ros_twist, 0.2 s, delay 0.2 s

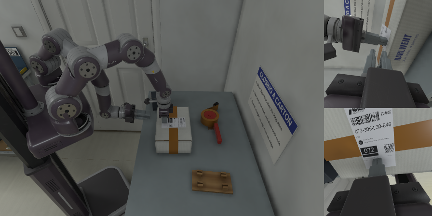R 474 -194 118, 4 7 -100, -58 -81 -8, 0. L 407 -136 148, 81 -57 -16, -13 9 -99, 16. Base. Camera 69 -824 868, 40 64 -66, 83 -55 -4

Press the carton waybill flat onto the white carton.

right_twist: {linear: {x: -0.004, y: 0.000, z: 0.211}, angular: {x: 0.00, y: 0.00, z: 0.00}}
right_gripper: {position: 0.040}
left_twist: {linear: {x: -0.006, y: 0.000, z: 0.003}, angular: {x: 0.00, y: 0.00, z: 0.00}}
left_gripper: {position: 0.040}
cmd_vel: {linear: {x: 0.000, y: 0.000}, angular: {z: 0.00}}
